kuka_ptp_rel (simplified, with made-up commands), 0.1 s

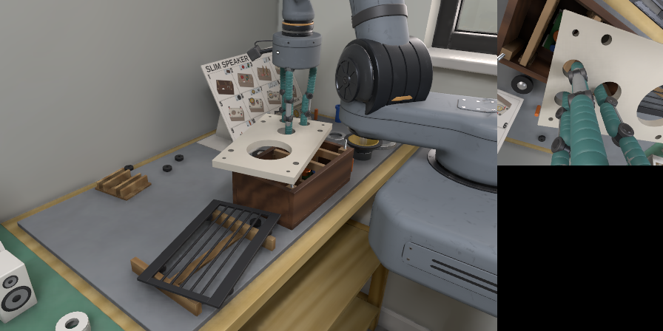R joints -11 46 18 121 -13 47 60, 463 -143 186, 0 -1 -100, -96 28 -1, 34. Torso joints 856. Base. Camera 20 584 524, 55 -70 -47, -79 -62 0

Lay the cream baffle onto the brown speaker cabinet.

PTP_REL {A1 0.71, A2 0.86, A3 0.62, A4 -0.28, A5 0.26, A6 -0.15, A7 1.60}
GRIP(25.4)
